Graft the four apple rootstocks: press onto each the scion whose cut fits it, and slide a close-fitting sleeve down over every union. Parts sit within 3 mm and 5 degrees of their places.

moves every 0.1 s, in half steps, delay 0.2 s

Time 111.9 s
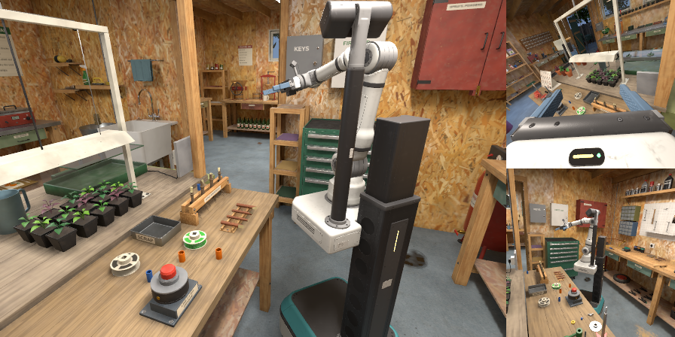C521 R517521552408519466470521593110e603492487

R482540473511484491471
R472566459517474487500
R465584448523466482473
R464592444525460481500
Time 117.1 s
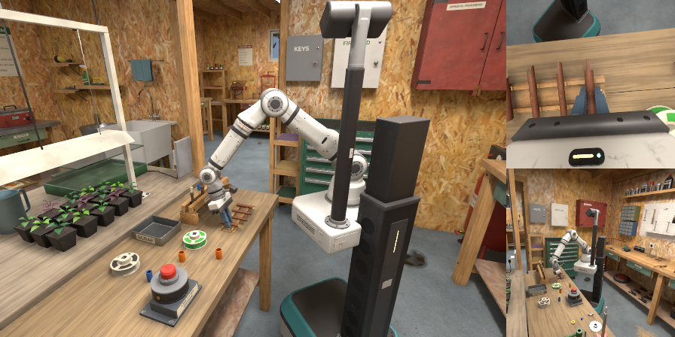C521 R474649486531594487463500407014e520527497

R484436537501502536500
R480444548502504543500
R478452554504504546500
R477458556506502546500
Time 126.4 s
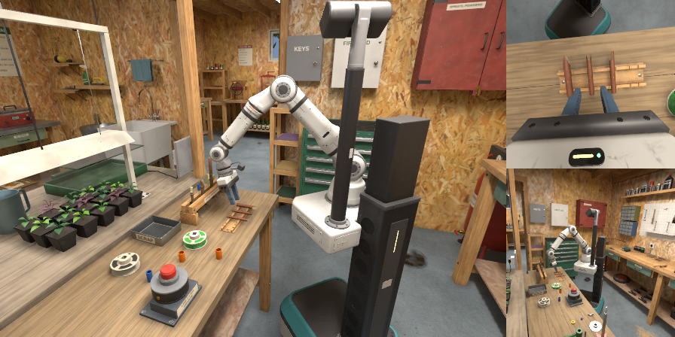C521 R480638513530594488463500407036e528519511

hold
R500500500
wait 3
R505518497500500500497
R509536497500500500495
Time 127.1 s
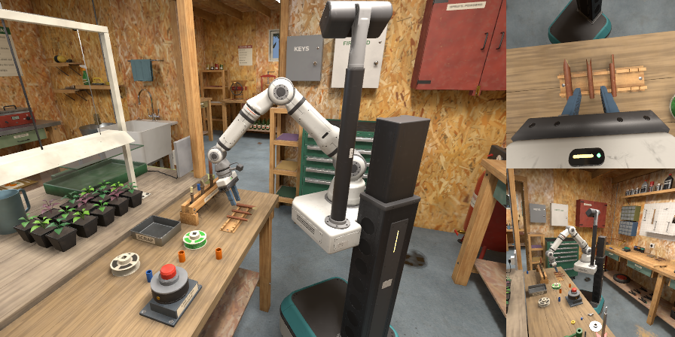C521 R480638513532594487463500407036e527519512

R515546494
R516546495
R515540494
R510530495
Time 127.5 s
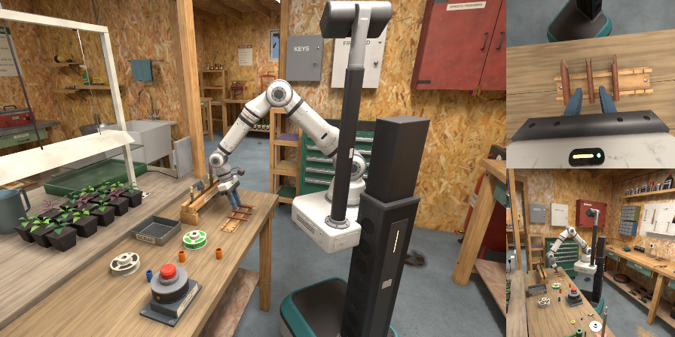C521 R482646512532594487463500407031e524523512

R505518497
R502506501500498500497
hold
R500498500
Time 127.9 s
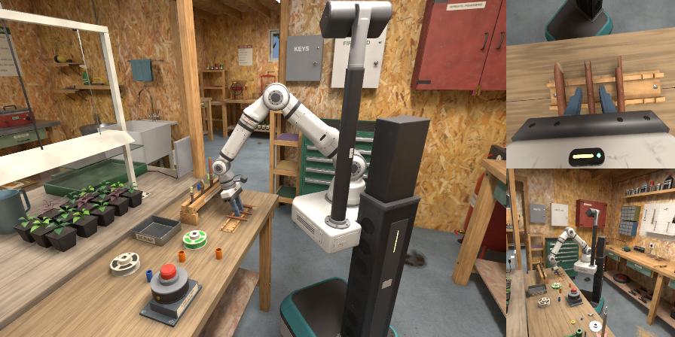C521 R484652511532594487463500407031e522525511

R500498500499500502469
hold
hold
hold
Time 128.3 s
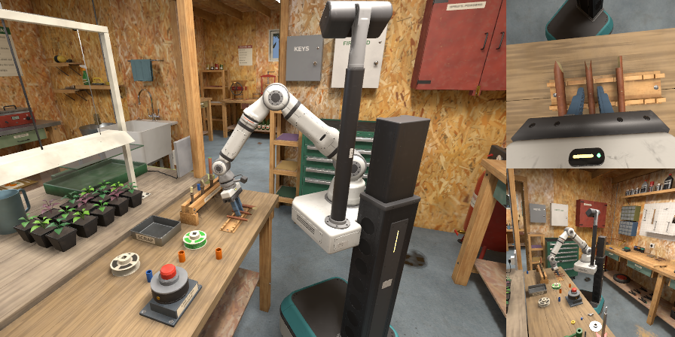C521 R484651511532594487464500407015e523524512

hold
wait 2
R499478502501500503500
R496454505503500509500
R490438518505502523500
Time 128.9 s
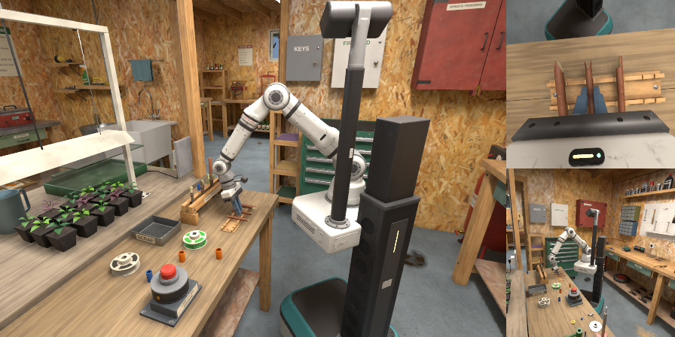C521 R484651511532594487464500407011e524523511

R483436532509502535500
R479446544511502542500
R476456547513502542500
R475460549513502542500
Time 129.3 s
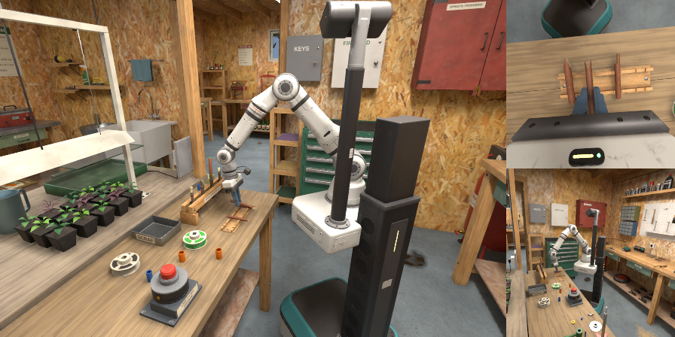C521 R482639516513599492463497407012e537511512

R477460551513502542500
R478460552515502543500
R477458551515500543500
R474456552515500543500
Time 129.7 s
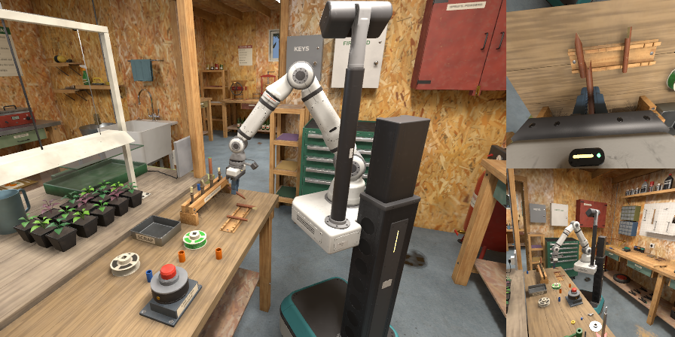C521 R477630527481598502463495407011e550503513

R475454555517502544500
R477452556518502542500
R477450556518502542500
R478450558518502542500
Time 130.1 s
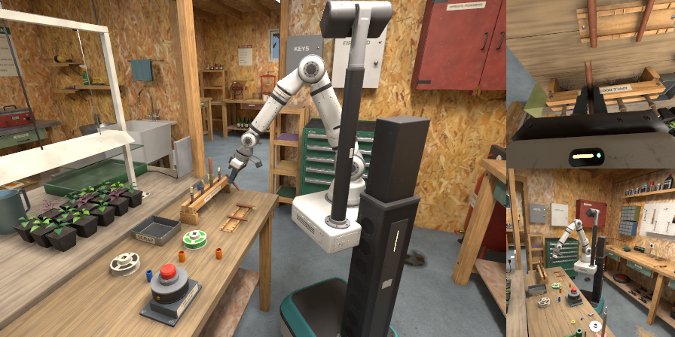C521 R472620539451586514464494407011e558499514

R478448560520502542500
R478448558520502542500
R477448558520502541500
R467450561519502538500
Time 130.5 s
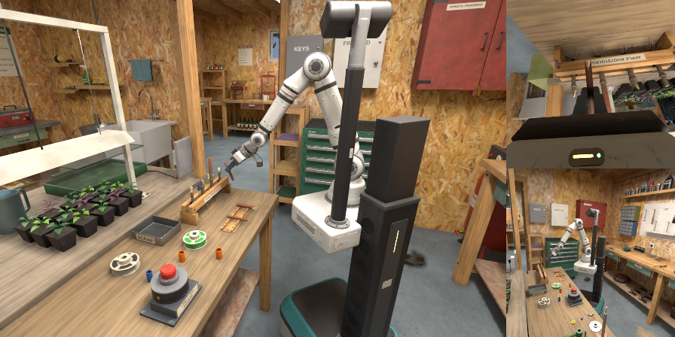C521 R467609551428565525464496407011e562498517

R457454559518502535500
R451470545512500527500
R457488528507500517500
R475496513504500508500
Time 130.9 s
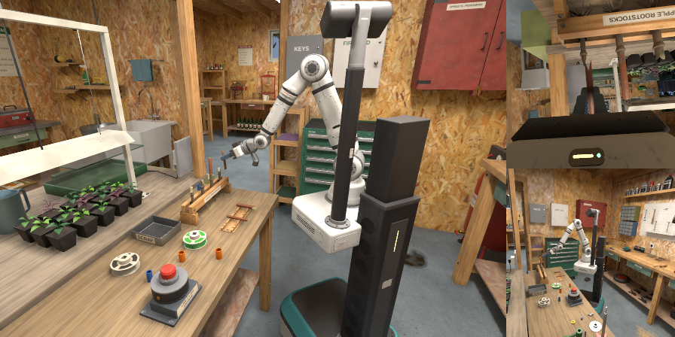C521 R459600564415540533464499407011e557501522

hold
R501500498
hold
hold
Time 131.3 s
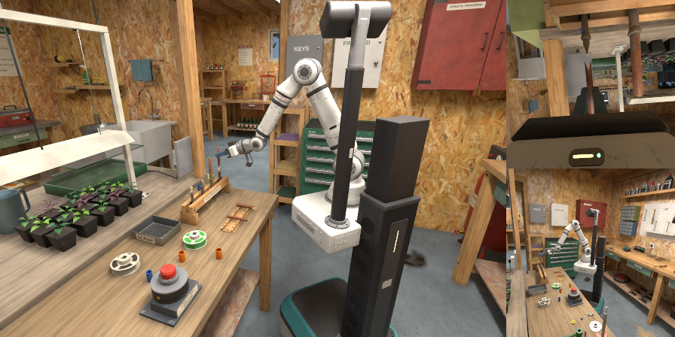C521 R455598566412535534464500407011e554503523

hold
R500498500
hold
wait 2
R500502500
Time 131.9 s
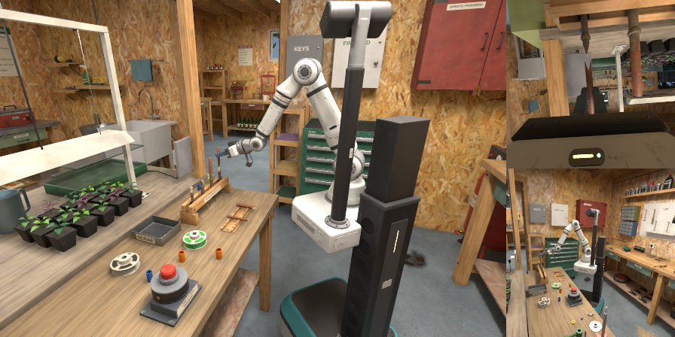C521 R455599566412535534464499407011e554503523

R500508500
R499510502
R499512502
R500512500
R501512498
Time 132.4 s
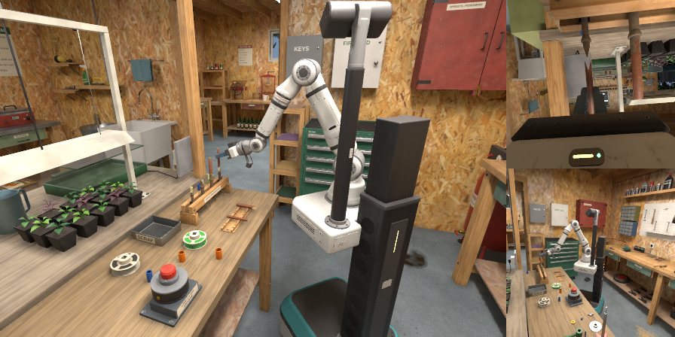C521 R454600566412535534464500407011e552504524

R501510498
R500510500
R500512500
R500512500
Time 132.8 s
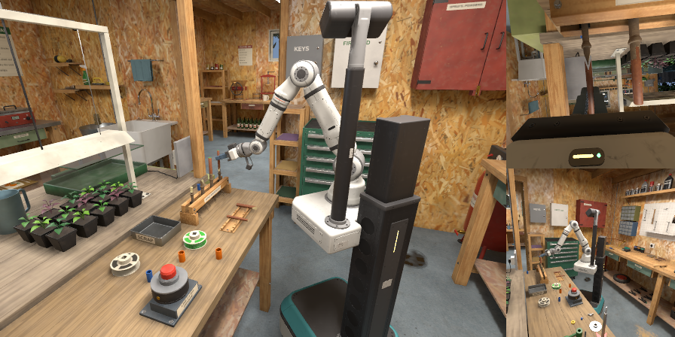C521 R455603566412535534464500407011e551505525

R500512500
R500510500
R500512500
R500514500
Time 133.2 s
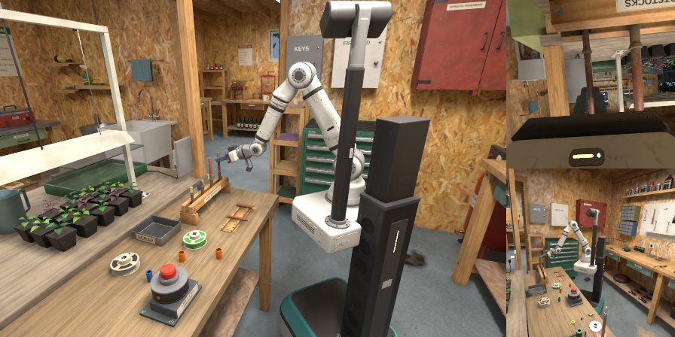C521 R454605566412534534464500407011e549506526

R500518500
R500520500
hold
hold
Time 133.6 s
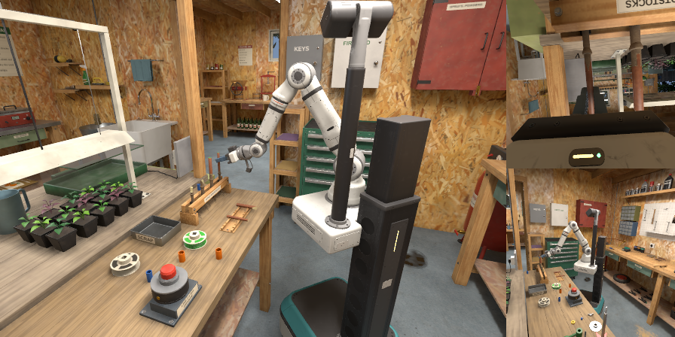C521 R454605566412533534464500407011e548506526

R500514500
R500506500
R500502500
R501496498
hold
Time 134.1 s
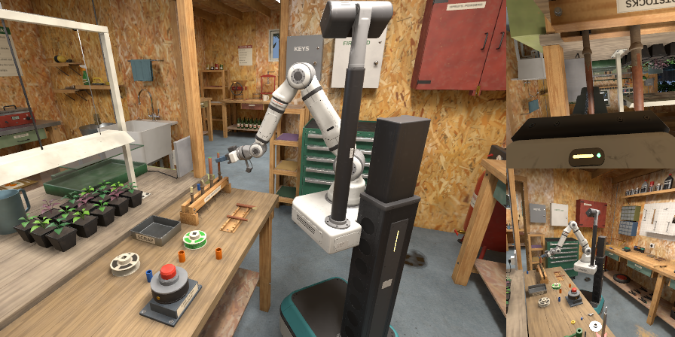C521 R454605566412534534464500407011e548506526

hold
R502498501500500500526
R502500501
hold
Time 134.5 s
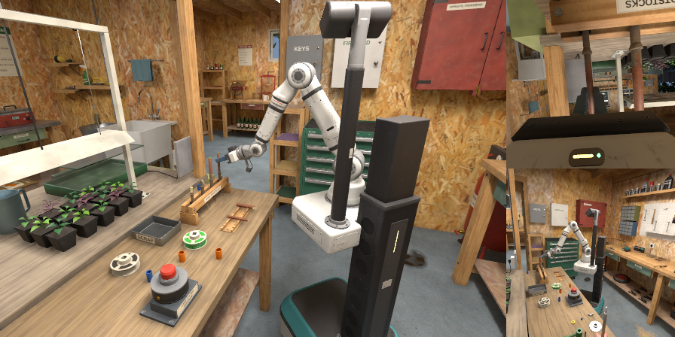C521 R454605566412534534464500407011e549506526

R500502500
hold
hold
hold
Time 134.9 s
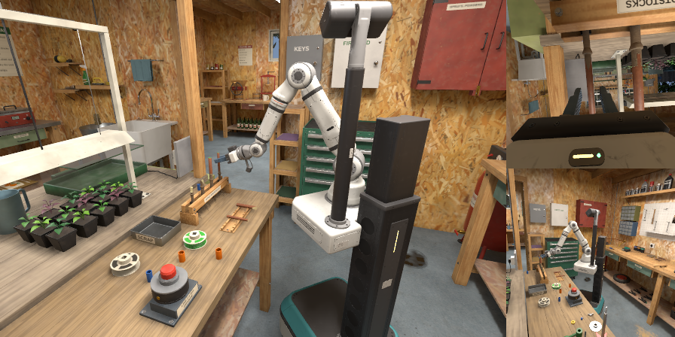C521 R454606566412534534464500407037e548506526

hold
R522498491499500497500
R544498481497500495500
R555508468493500483500
R549526460487500470500
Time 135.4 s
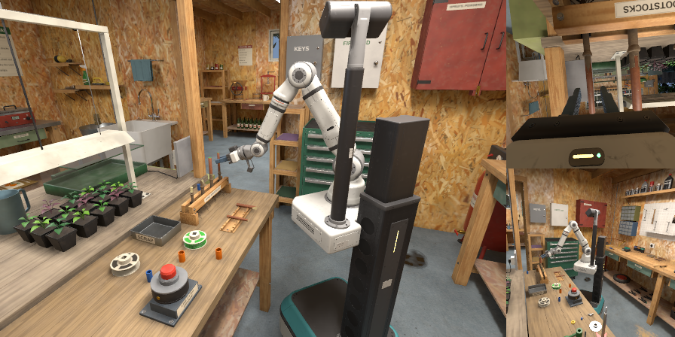C521 R459605564413536534464500407037e551504525

R535536457484500461500
R527540458482500458500
R522540461482500458500
R520540460482500458500
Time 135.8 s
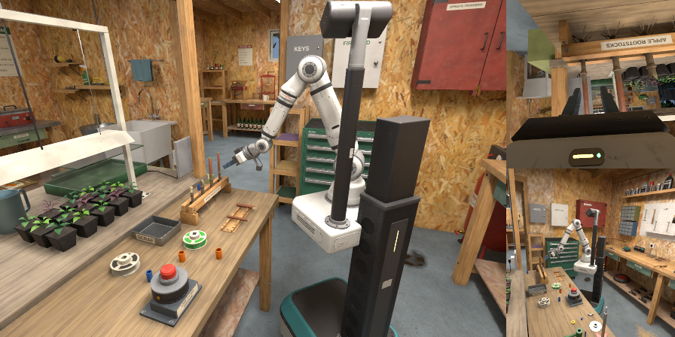C521 R467612555425560528464498407037e558500519

R522540461482498458500
R522540461483498456500
R523536463485500457500
R522534461484500459500
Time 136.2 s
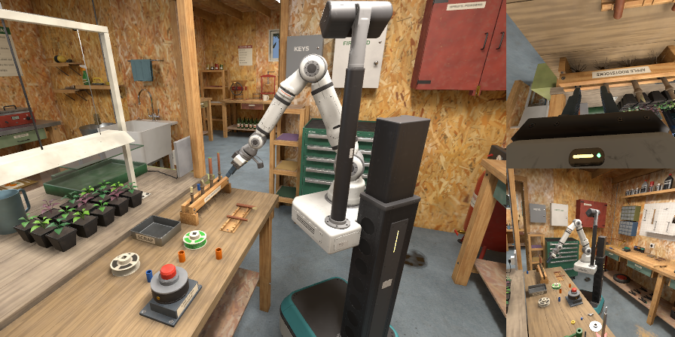C521 R472621547448583518464498407037e557500517

R523534461482500458500
R523534461483500456500
R523532463485498457500
R522530465485498457500
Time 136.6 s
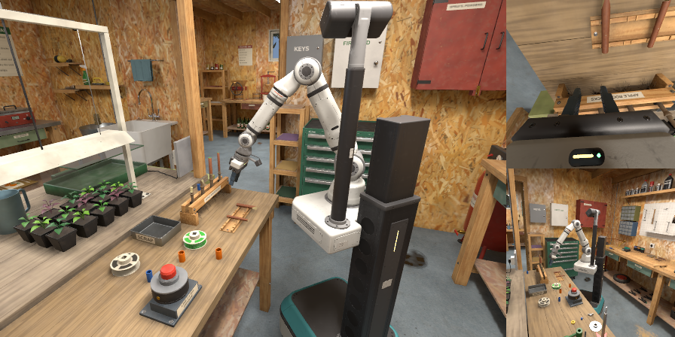C521 R476628539476597507463498407037e550503517

R522528465485500457500
R524526466485500457500
R523524468484500459500
R520522471486500461500
